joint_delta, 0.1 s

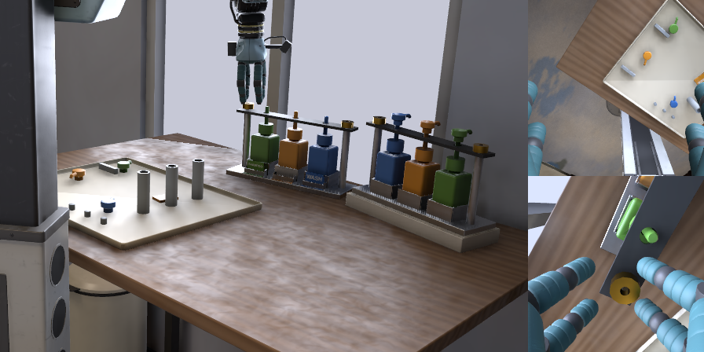R joints 88 31 -115 52 -80 66 21, 611 -307 180, 5 -7 -100, -100 2 -5, 30, tips 19 -23 131, 19 23 131, -19 23 131, -19 -23 131. L joints 114 38 -95 95 -71 98 -33, 472 145 452, 0 0 -100, 0 -100 0, 112, tips 19 66 131, 19 -66 131, -19 -66 131, -19 66 131. Torso joints 841. Base. Camera -1075 -464 478, 96 7 -28, 9 -99 6

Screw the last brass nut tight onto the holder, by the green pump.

R496498504493506503122501t500499500i500500500m500500500r500501500 L499501499501499499500500 T501 B500500500
